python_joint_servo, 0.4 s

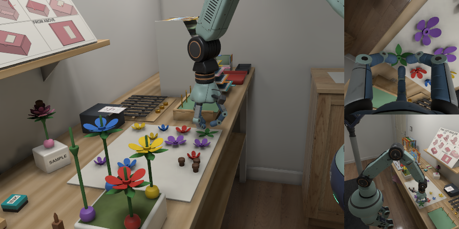R joints 26 37 107 7 29 -47, 418 -212 839, 1 0 -100, 96 26 1, 22, tips 0 -19 133, 16 10 133, -16 9 132. Torso joints 284. Base. Camera 191 677 1236, 34 -87 -36, -94 -33 -7
arm.servo_j([0.448, 0.651, 1.867, 0.120, 0.507, -0.816])
arm.gripper.move(0.022)
arm.move_thumb(0.000, -0.019, 0.133)
arm.move_index(0.016, 0.010, 0.133)
arm.move_middle(-0.016, 0.009, 0.132)
torso.move(0.284)
base.move(0.000, 0.000, 0.000)

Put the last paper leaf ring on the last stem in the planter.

arm.servo_j([0.468, 0.674, 1.853, 0.118, 0.498, -0.835])
